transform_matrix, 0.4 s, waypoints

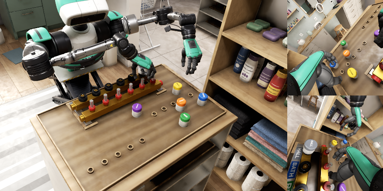R 485 114 997, 0 0 -100, 47 88 0, 46, tips 15 17 124, 24 77 125, 6 77 125, -10 40 66, -21 40 59. L 575 307 1023, 0 -1 -100, -94 33 0, 47, tips 15 -16 124, 24 -78 125, 6 -78 125, -10 -40 66, -21 -39 59. Base. Camera 1216 -487 1707, -57 49 -66, 60 80 6
right matrix: -0.884 0.467 0.004 0.485 0.467 0.884 -0.001 0.114 -0.004 0.001 -1.000 0.997; gripper: 0.046; thumb: 0.015 0.017 0.124; index: 0.024 0.077 0.125; middle: 0.006 0.077 0.125; ring: -0.010 0.040 0.066; little: -0.021 0.040 0.059
left matrix: -0.332 -0.943 -0.001 0.575 -0.943 0.332 -0.009 0.307 0.008 -0.002 -1.000 1.023; gripper: 0.047; thumb: 0.015 -0.016 0.124; index: 0.024 -0.078 0.125; middle: 0.006 -0.078 0.125; ring: -0.010 -0.040 0.066; little: -0.021 -0.039 0.059
base: 0.000 0.000 0.000

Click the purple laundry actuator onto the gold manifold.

right matrix: -0.825 0.566 0.004 0.543 0.566 0.825 0.000 0.056 -0.004 0.002 -1.000 0.994; gripper: 0.060; thumb: 0.015 0.009 0.124; index: 0.024 0.084 0.125; middle: 0.006 0.084 0.125; ring: -0.010 0.041 0.065; little: -0.021 0.039 0.059
left matrix: -0.332 -0.943 -0.001 0.575 -0.943 0.332 -0.008 0.307 0.008 -0.002 -1.000 1.023; gripper: 0.048; thumb: 0.016 -0.015 0.124; index: 0.024 -0.079 0.125; little: -0.021 -0.039 0.060
